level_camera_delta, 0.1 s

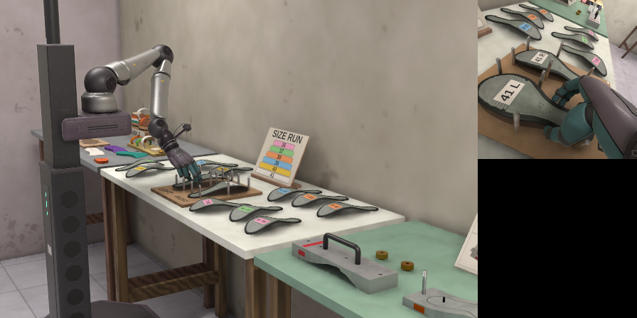R -169 565 2294, 30 94 13, 53 -5 -85, 43, tips 15 16 125, 24 75 126, 6 73 126, -10 43 56, -22 42 51. Base. Camera 601, 0 21 98, 100 0 0

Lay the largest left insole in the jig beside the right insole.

R500505500500500500487t501501500i500500500r500500500l500500500
